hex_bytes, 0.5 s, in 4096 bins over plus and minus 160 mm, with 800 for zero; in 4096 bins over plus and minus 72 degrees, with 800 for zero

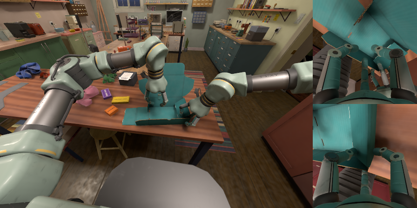R 156 421 348, -30 93 20, 80 36 -47, 43, tips 0 -30 147, 26 15 146, -25 14 146. L 7 347 391, 6 99 8, 30 -9 95, 36, tips 0 26 147, 23 -13 146, -22 -13 147. Base. Camera 470, 0 68 73, 100 0 0

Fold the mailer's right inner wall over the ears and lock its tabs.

7FD7F6804800800800B48800800800800800800800800800A187629687D58318BBBDE800800800800800800800800800800800800
